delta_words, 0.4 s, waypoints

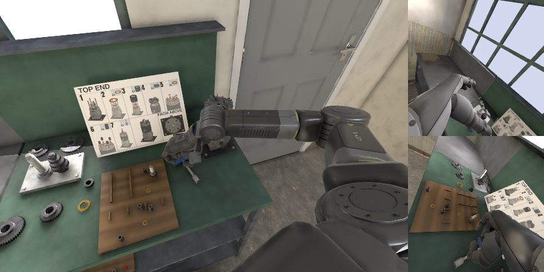R -81 528 388, 1 100 0, -97 1 25, 14, tips 17 27 106, 18 67 108, 6 43 74, -10 40 66, -21 39 59. L -454 42 -33, 7 43 90, 100 3 -9, 96, tips 15 12 123, 21 -106 124, 4 -106 125, -13 -107 122, -28 -104 102. Base. Head -34 45. Camera 1473, 0 71 70, 100 0 0

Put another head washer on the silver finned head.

R left 79 down 80 near 94 ccw 6 open 1t500500500i500500500m500500500r500500500l500500500 L left 1 B500500500 E500500
